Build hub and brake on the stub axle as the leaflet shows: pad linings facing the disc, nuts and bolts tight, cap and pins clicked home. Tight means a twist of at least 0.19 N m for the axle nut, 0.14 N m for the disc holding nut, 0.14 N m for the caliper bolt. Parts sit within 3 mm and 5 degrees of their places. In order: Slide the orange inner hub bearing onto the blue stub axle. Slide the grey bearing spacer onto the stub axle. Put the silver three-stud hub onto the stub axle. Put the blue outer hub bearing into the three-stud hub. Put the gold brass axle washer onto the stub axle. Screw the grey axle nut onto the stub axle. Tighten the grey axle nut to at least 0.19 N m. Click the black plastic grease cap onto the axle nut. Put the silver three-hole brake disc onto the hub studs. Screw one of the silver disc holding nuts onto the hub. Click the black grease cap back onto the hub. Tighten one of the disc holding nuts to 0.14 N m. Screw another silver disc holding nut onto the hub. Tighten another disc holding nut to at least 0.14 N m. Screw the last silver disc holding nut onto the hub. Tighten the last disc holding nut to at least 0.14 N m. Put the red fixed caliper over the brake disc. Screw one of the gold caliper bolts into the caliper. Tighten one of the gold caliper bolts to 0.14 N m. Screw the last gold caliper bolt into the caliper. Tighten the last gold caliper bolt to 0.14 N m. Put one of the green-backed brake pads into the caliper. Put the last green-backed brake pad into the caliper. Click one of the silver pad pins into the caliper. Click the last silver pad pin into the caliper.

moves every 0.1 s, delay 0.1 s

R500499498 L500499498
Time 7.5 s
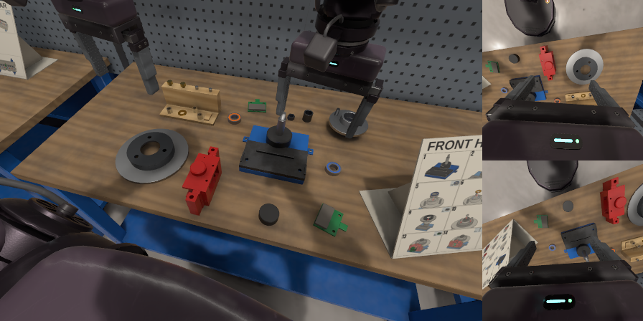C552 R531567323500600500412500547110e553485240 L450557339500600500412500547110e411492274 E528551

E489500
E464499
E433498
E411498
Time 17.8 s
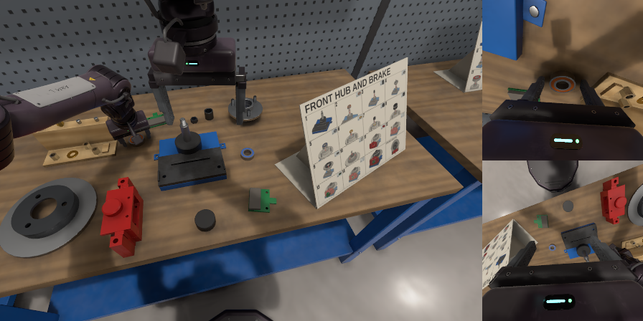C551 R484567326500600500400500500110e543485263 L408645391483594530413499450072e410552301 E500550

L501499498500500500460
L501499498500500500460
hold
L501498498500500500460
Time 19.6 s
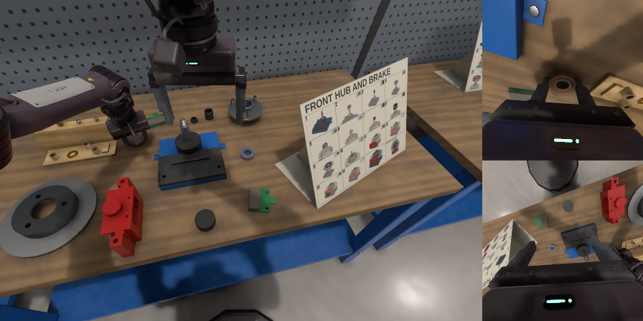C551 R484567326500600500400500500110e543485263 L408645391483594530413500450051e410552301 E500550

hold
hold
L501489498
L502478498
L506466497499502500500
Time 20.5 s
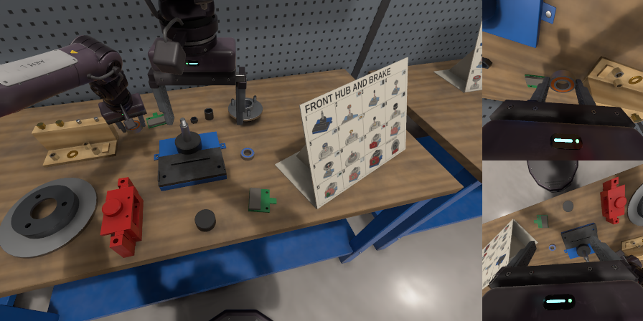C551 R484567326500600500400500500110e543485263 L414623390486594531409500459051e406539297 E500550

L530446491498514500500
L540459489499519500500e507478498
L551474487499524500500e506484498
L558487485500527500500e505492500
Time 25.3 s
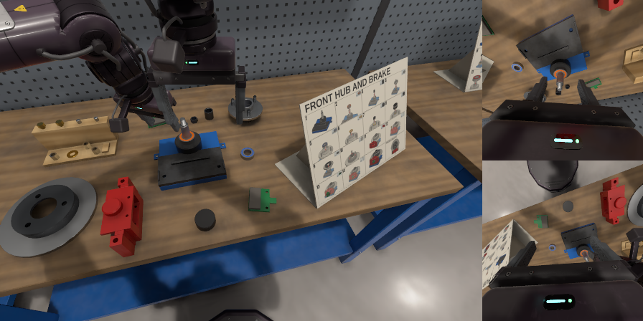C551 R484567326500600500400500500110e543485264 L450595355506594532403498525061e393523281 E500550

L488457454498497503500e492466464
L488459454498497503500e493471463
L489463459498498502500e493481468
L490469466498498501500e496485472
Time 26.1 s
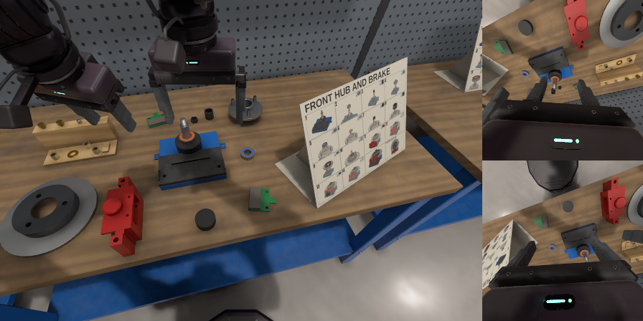C551 R484567327500600500400500500110e542485264 L441571329500595530402494520061e387509258 E500550

hold
hold
hold
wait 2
L502500499
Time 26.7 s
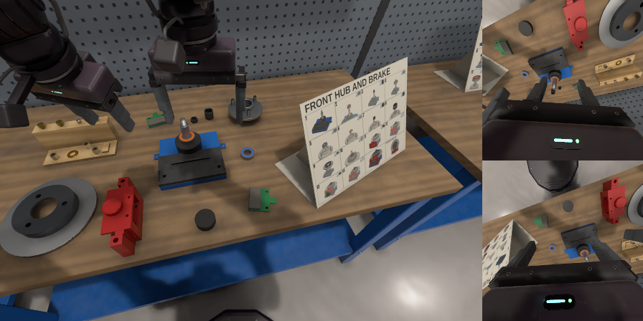C551 R484567327500600500400500500110e542485264 L441571328500596530402494520061e387509258 E500550

hold
hold
hold
B501502504
B504508515
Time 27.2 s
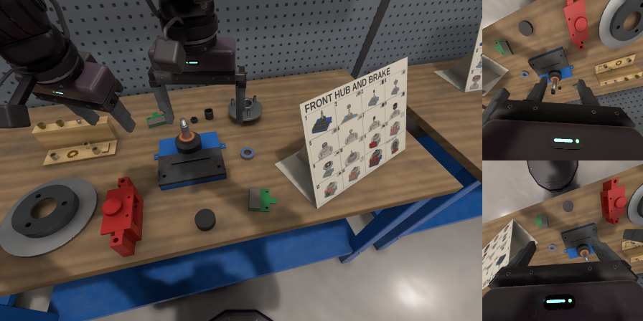C551 R484567327500600500400500500110e542485264 L441571328500596530402494520061e387509258 E500550

B509516531
B513524545
B516531557
B518536565
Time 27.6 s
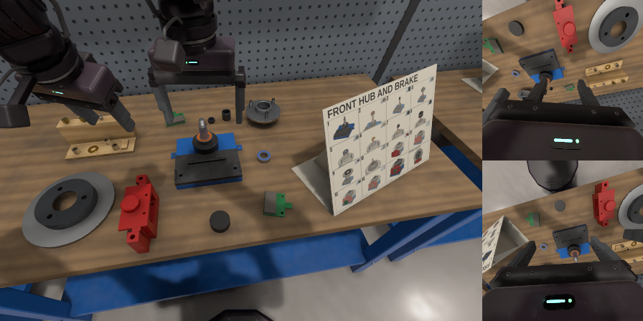C551 R484567327500600500400500500110e537485267 L441571329500596530402494520061e383509257 E500550

B519537568
L500498496500500500500 B518536567
B517533563
L504498497 B514529554
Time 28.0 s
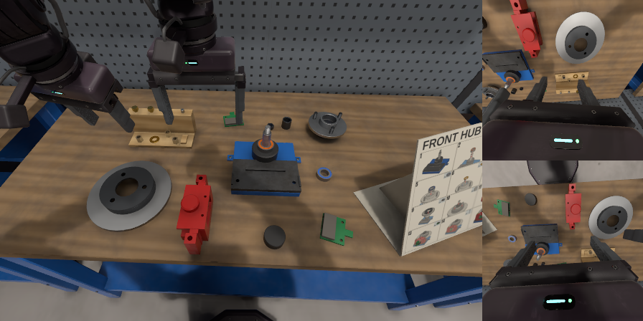C551 R484567326501600500400501500110e540485265 L441571328501596529402494520061e385509256 E500550

B511522541
B507514526
B503505511
hold
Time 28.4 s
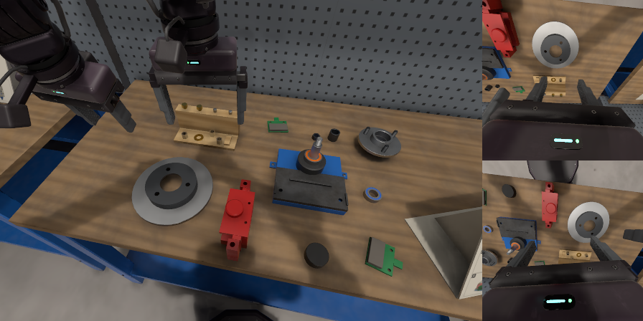C551 R485567326501600500400501500110e545485263 L442571328501596529402495520061e389509258 E500550

hold
hold
hold
hold
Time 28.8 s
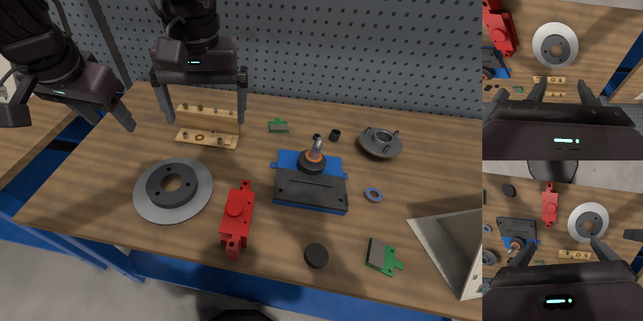C551 R484567327500600500400500500110e541485264 L441571329500596529402494520061e386509258 E500550

hold
hold
hold
hold
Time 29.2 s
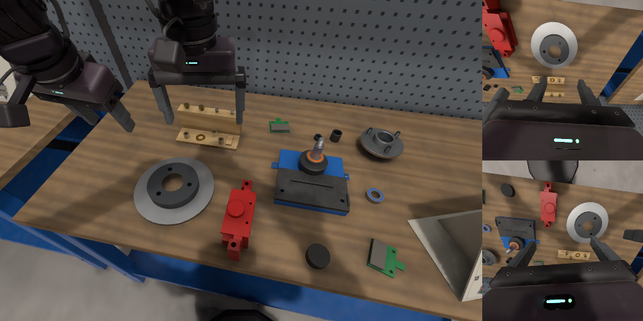C551 R484567327500600500400500500110e543485264 L442571328500596529402494520061e388509258 E500550

R508503503501506500500
R515508509502513500460
R524514515502521501460
R533519521503528501460
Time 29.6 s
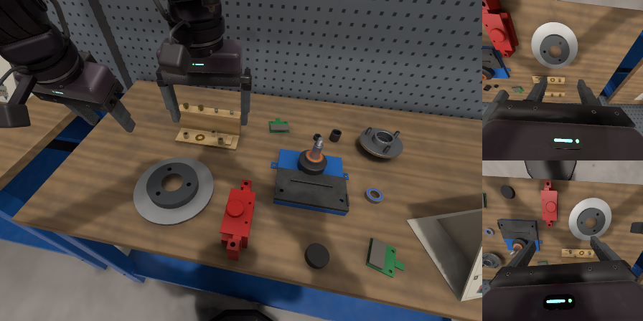C551 R489570330500600502401500514110e546486266 L441571329500596529402494520061e388509258 E500550

R542522526504534502500e525509523
R546525528505538503500e535517533
R547526529505540503460e540524536
R547526530504540504470e540529535
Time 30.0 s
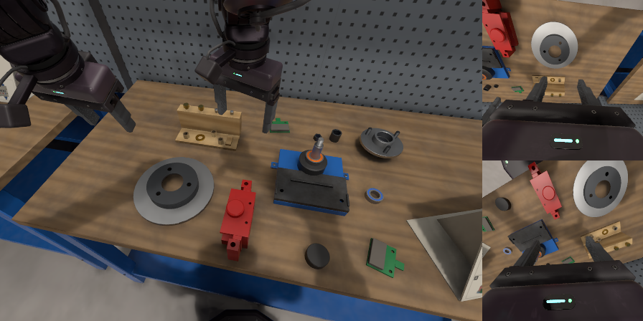C551 R506580342499600507422494563077e561492279 L441571329500596529402494520061e387509258 E500550

R547526530504540504500e541533531
R547526530505540505500e540537527
R547526530505540506500e535534519
R547526529504540507500e532535515
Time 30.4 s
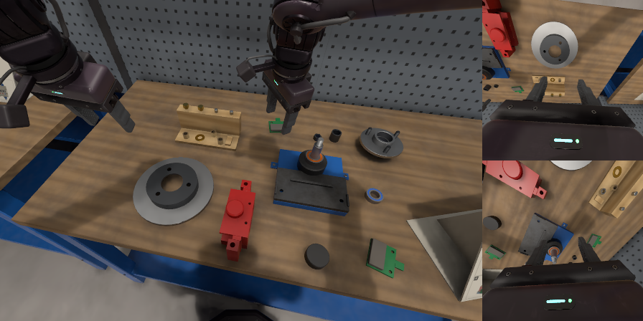C551 R527592355498599515474485596054e579507289 L441571328500596529402494520061e387509258 E500550

R547526530504540507500e528534512
R547526530504540508500
R547526530504539509500
R546526530504539509500
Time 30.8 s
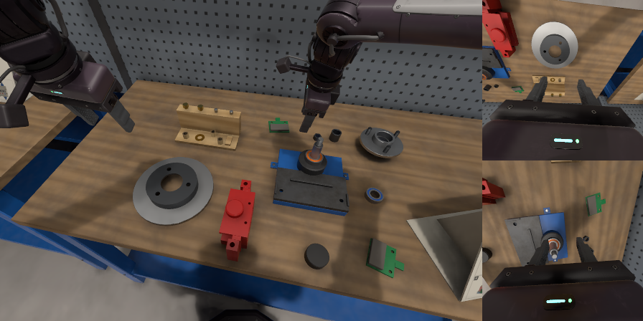C551 R547604369497598521536481591054e590520292 L441571328500596529402494520061e387509258 E500550

R546526530504539510500
R546525530505539511500
R546525530505538511500
R543524529504537512500
